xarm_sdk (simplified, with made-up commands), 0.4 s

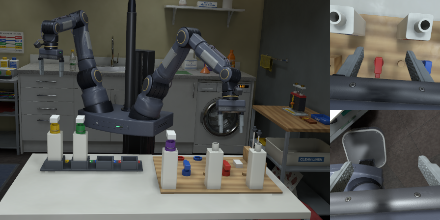R 307 -258 357, 0 0 -100, 0 -100 0, 110. L 363 678 223, 29 17 -94, 50 -87 0, 70. Base. Camera 1867 1034 635, -90 -38 -22, -40 91 5
right.set_servo_cartesian([306.8, -258.4, 356.7, -180.0, 0.1, -0.1])
right.set_gripper_position(850)
left.set_servo_cartesian([362.5, 678.3, 223.2, 179.8, -19.7, 29.9])
left.set_gripper_position(541)
base.move(0.0, 0.0, 0.0)

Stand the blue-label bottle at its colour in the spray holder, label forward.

right.set_servo_cartesian([306.9, -258.0, 356.7, -180.0, 0.1, -0.1])
left.set_servo_cartesian([338.2, 762.8, 212.1, 180.0, -19.9, 29.9])
base.move(-0.1, 0.2, 0.0)
